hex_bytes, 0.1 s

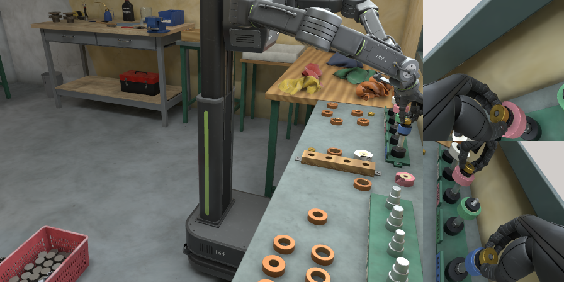R 622 424 1035, -2 100 -3, 92 3 38, 18, tips 12 24 104, 20 54 105, 5 55 105, -8 34 52, -18 33 47. L 699 425 1222, -1 100 1, -100 -1 1, 18, tips 13 -24 104, 20 -56 106, 5 -54 104, -8 -34 52, -17 -33 47. Base. Camera 563, 0 43 90, 100 0 0

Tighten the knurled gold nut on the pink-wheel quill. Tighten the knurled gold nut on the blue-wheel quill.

8108048028038079F1F707FD7EE81080C81680D80480C80D8017FF7EF7F68007F27FA8008017FB800A21F56800800800800800800800800800800800800800800800800800800
